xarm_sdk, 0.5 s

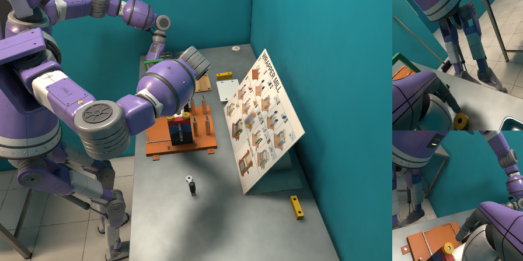R 365 -262 233, 0 0 -100, -27 96 0, 26, tips 15 19 124, 15 75 125, 7 43 74, -10 40 66. L 456 252 20, 0 0 -100, 76 65 0, 21, tips 15 -21 124, 15 -71 125, 6 -43 74, -10 -40 66. Base. Camera 159 -988 878, 25 66 -71, 90 -42 -7
right.set_servo_cartesian([365.3, -262.4, 232.9, -180.0, -0.2, -164.5])
right.set_gripper_position(226)
right.move_thumb(14.8, 18.6, 124.1)
right.move_index(15.2, 75.0, 125.2)
right.move_middle(6.6, 43.3, 73.7)
right.move_ring(-9.8, 40.1, 65.9)
left.set_servo_cartesian([455.6, 252.1, 19.5, -179.9, -0.2, 130.5])
left.set_gripper_position(184)
left.move_thumb(14.8, -21.4, 124.3)
left.move_index(15.2, -71.1, 125.3)
left.move_middle(6.0, -43.4, 74.0)
left.move_ring(-9.9, -40.4, 66.0)
base.move(0.0, 0.0, 0.0)

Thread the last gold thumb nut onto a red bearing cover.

right.set_servo_cartesian([365.2, -262.5, 232.8, -180.0, -0.2, -164.5])
right.set_gripper_position(227)
right.move_thumb(15.0, 18.4, 124.1)
right.move_index(14.7, 74.5, 125.2)
right.move_middle(6.6, 43.3, 73.8)
right.move_ring(-9.9, 40.9, 65.2)
left.set_servo_cartesian([455.9, 252.1, 16.0, -180.0, -0.1, 130.4])
left.set_gripper_position(82)
left.move_thumb(14.9, -29.0, 124.4)
left.move_index(15.4, -61.8, 125.4)
left.move_middle(5.7, -43.8, 73.4)
left.move_ring(-9.9, -40.4, 66.1)
base.move(0.1, -0.1, 0.0)
